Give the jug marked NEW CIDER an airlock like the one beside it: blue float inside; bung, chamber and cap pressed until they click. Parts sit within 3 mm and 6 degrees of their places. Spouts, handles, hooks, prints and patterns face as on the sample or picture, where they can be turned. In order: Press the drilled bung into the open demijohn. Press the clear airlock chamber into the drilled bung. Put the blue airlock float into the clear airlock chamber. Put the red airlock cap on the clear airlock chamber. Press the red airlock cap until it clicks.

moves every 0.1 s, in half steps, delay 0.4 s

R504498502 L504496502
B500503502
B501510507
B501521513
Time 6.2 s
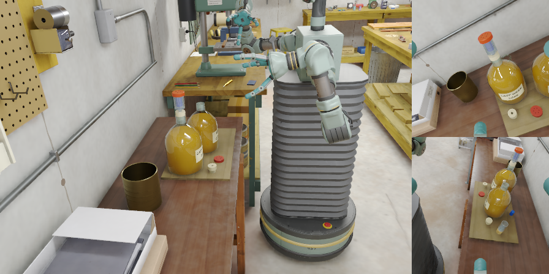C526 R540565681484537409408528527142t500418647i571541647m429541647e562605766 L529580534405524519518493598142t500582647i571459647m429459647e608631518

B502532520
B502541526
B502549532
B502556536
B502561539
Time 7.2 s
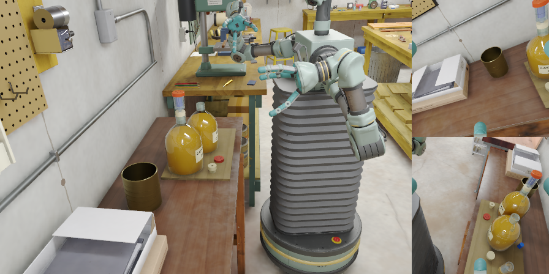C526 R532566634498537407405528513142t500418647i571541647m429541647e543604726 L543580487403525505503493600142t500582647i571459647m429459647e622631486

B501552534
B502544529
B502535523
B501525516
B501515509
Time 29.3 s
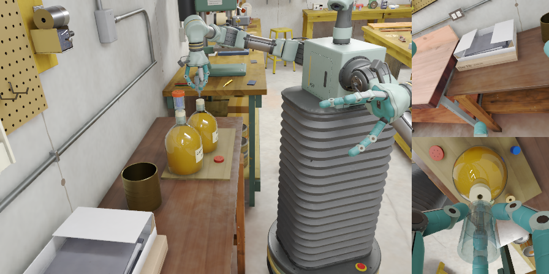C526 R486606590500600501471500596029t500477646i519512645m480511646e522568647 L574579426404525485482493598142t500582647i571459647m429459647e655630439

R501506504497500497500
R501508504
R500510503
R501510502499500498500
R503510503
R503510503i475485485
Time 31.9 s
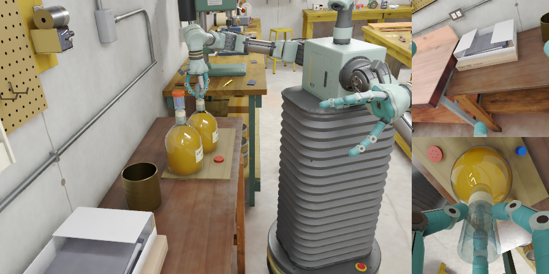C526 R486615590502600499471501596029t500477645i519511645m480511646e521574648 L574580426404525485482493598142t500582647i571459647m429459647e655630439

R501516502
R503522503
R501524502
hold
Ri474485484m527485484
hold
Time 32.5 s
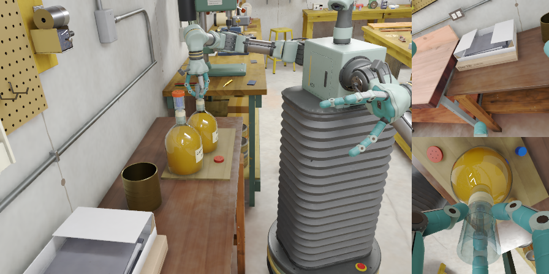C526 R486615590501600499471501596029t500477645i519511645m480511645e521574648 L574579426404524485482493598142t500582647i571459647m429459647e655630439

hold
R501526504
R501530504
R501534504
R501536504
R501536504
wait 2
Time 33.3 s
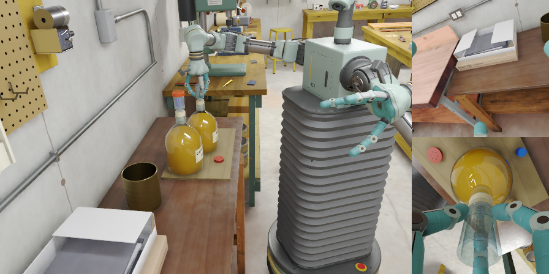C526 R486615589501600499471502596029t500478645i519512645m480512645e521574648 L574579426404524485482493598142t500582647i571459647m429459647e655630439

R500522503
R501510504t500515493i480488489m521487489
R501502504t500505498i493495497m508495497
R503498503t500499500i501500500m500500501
Rt500498500i501501500m499501500
Rt500498500i502502500m498502500
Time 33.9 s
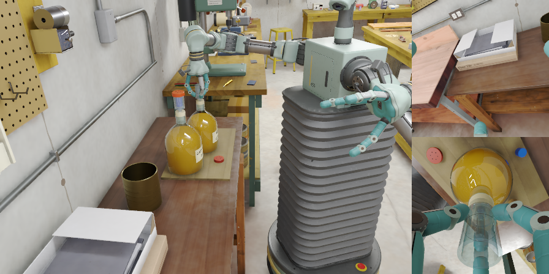C526 R486616589501600499471502596029t500478645i519512644m480512645e521575648 L574579426404524485482493598142t500582647i571459647m429459647e654630439

R503500503t500498500i502501500
hold
hold
Rt500498501i502501501m498501501
Rt500497501i503501501m497501501
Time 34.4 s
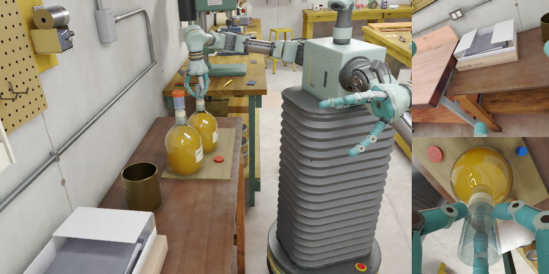C526 R486615590502600499471501596035t500475645i521514645m478514646e521574648 L574579426404525484482493598142t500582647i571459647m429459647e655630439

Rt500497501i503501501
R501496504t500497501i503501501
Rm498500500
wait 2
R503484503
R503468503
R501438502
R500418503
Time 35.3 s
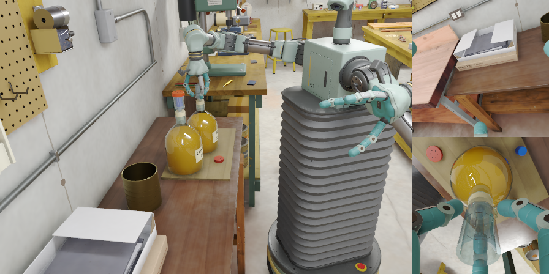C526 R486615590502600499471501596044t500470647i526515646m474515646e521574648 L574579426404525485482493598142t500582647i571459647m429459647e655630439

R485414505
R468430509t500504500i497498500m503498500
R443468517500502500500t500504499i496497499m504498499
R425504523t500511496i487492495m514493495
R419546525501504502500t500502500i499499500m502499500
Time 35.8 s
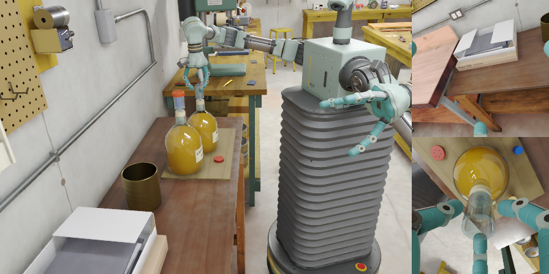C526 R486606590502600499471501596044t500470647i526515646m474515646e522568647 L574579426404525485482493598142t500582647i571459647m429459647e655630439

R426582525t500508497i491495496m510495496e481554472
R442606521500504503500t500496502i504502503m496502503e480574486
R456620520500504503500i504502502m496502502e482586494
R466626516500506503500e486588499
R472628516501506502500e488588495
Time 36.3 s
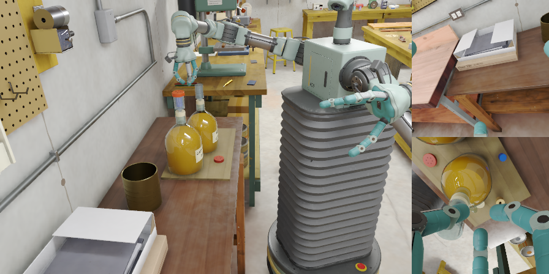C526 R473604593502600499473501596028t500477645i519511644m481511644e521562641 L574580426404525485482493598142t500582647i571459647m429459647e655630439

R474628512501506502500
R475630511501506502500
R474630509500504503500
R474628509500504503500
R478616508
